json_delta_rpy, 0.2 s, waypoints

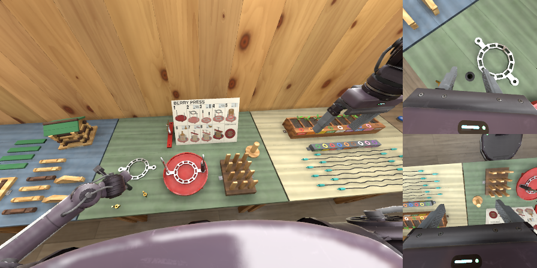R 353 -440 473, 0 0 -100, 0 100 0, 110. L 394 367 115, 40 39 -83, 69 -72 0, 55. Base. Camera 129 -8 777, 62 -6 -79, -10 -99 0

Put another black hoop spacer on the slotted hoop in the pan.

{"right": {"position": {"x": -0.5, "y": -0.1, "z": 0.1}}, "left": {"position": {"x": -0.4, "y": -0.9, "z": 0.0}, "rotation": {"roll": -0.1, "pitch": 0.0, "yaw": -0.1}}, "base": {"forward": -0.1, "left": 0.0, "turn_left": 0.0}}
